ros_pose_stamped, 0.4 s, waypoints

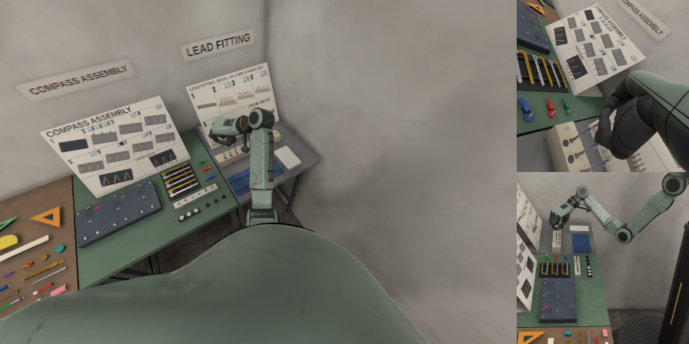R 601 312 926, 16 28 -95, 4 96 29, 0, tips 22 50 127, 25 62 130, 8 53 80, -13 49 72. Base. Head 14 56. Camera 99 18 1532, 54 14 -83, 25 -97 0
pose: {position: {x: 0.6007, y: 0.3120, z: 0.9264}, orientation: {x: 0.032, y: 0.986, z: 0.143, w: 0.076}}
gripper: {position: 0.0000}
thumb: {thumb_x: 0.0219, thumb_y: 0.0500, thumb_z: 0.1275}
index: {index_x: 0.0254, index_y: 0.0616, index_z: 0.1297}
middle: {middle_x: 0.0084, middle_y: 0.0528, middle_z: 0.0802}
ring: {ring_x: -0.0132, ring_y: 0.0485, ring_z: 0.0719}
base: {forward: 0.0000, left: 0.0000, turn_left: 0.000}
head: {pan: 0.250, tilt: 0.980}

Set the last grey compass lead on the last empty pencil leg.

pose: {position: {x: 0.6012, y: 0.3133, z: 0.9184}, orientation: {x: 0.035, y: 0.992, z: 0.118, w: -0.012}}
gripper: {position: 0.0006}
thumb: {thumb_x: 0.0262, thumb_y: 0.0707, thumb_z: 0.1133}
index: {index_x: 0.0301, index_y: 0.0417, index_z: 0.1147}
middle: {middle_x: 0.0084, middle_y: 0.0533, middle_z: 0.0765}
ring: {ring_x: -0.0133, ring_y: 0.0504, ring_z: 0.0680}
base: {forward: -0.0002, left: 0.0000, turn_left: 0.000}
head: {pan: 0.247, tilt: 0.980}
